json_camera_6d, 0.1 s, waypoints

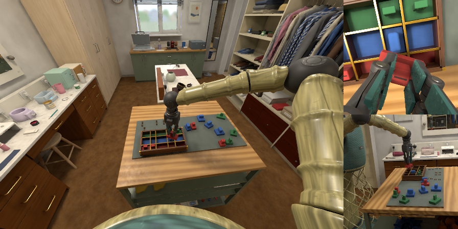R 3 104 749, 1 77 64, 95 20 -25, 23. Base. Camera 720, 0 -77 -64
{"arm": {"position": [0.003, 0.104, 0.749], "rotation": [0.322, -0.610, 0.724, 0.947, 0.200, -0.253], "gripper": 0.023}, "base": [0.000, 0.000, 0.000]}

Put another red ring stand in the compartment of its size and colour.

{"arm": {"position": [-0.027, 0.118, 0.744], "rotation": [0.058, -0.642, 0.765, 0.998, 0.038, -0.043], "gripper": 0.000}, "base": [0.000, 0.000, -0.001]}
